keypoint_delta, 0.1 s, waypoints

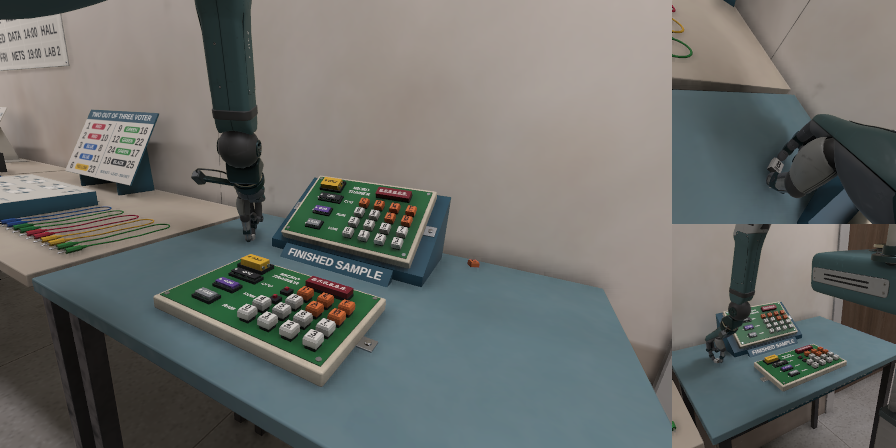R -188 257 742, -1 100 0, 4 0 100, 11, tips 15 28 124, 16 66 125, 7 43 74. Base. Camera 272, 2 29 96, 100 -5 0

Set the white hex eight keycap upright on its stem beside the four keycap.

R502498501497500503498500494t500501500i500500500m500500500 B500500500
